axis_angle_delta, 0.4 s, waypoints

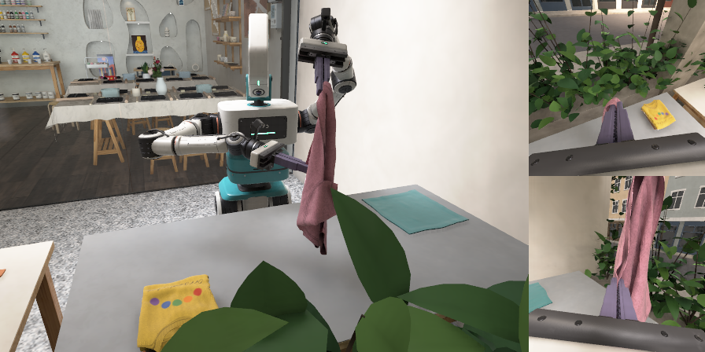R 605 29 1106, 69 71 -14, 72 -70 -3, 3. L 647 37 1340, 76 -27 -60, -23 -96 14, 3. Base. Camera 1498 -323 1478, -90 22 -38, 24 97 0

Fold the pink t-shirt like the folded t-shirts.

right position: -1.4 0.4 0.1; rotation: 0.62 0.74 0.26 3.7; gripper: 0.2
left position: -0.1 0.8 -0.4; rotation: -0.72 0.32 0.61 14.8; gripper: 0.1
base: 0.0 0.0 0.0
